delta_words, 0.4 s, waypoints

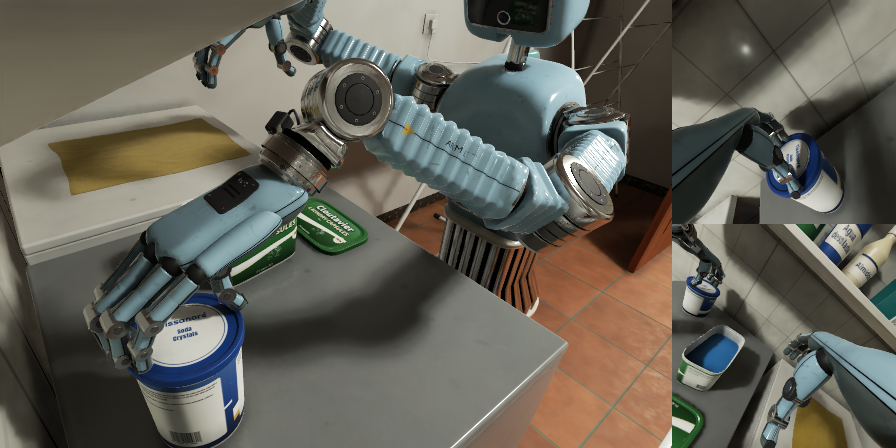R -136 180 739, -1 100 1, -79 0 -61, 108, tips 16 12 120, 25 166 121, 7 167 121, -12 167 116, -28 164 94. L -126 290 282, -1 100 -1, 79 2 61, 80, tips 16 -40 127, 24 -137 127, 6 -136 127, -11 -138 122, -27 -140 106. Camera 434, 2 54 84, 100 -4 0

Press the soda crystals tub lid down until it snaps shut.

R right 55 down 45 near 22 tipaway 6 ccw 1 tipleft 4t500505503i500494504m500494503r500494504l500500502 L up 26 near 1 tipright 1 close 2t501499500i500500501m500500501r500500500l500499500
